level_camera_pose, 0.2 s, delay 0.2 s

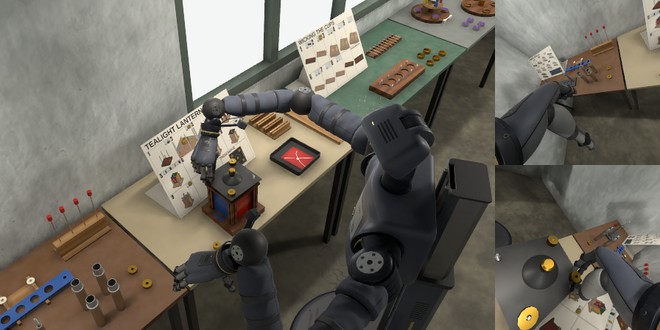R -123 1100 1071, 0 100 1, -28 1 -96, 18, tips 15 31 124, 24 63 125, 7 65 125, -10 40 64, -21 39 58. L -95 939 570, 0 100 0, 97 0 -26, 96, tips 15 12 123, 21 -106 124, 4 -106 125, -13 -107 122, -28 -104 102. Base. Camera 1287, 0 70 71, 100 0 0
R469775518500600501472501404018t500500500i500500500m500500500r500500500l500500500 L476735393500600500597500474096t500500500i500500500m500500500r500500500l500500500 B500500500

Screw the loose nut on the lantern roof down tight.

R469775518500600501420500440003t501509498i499495499m499494498r500500496l501500496
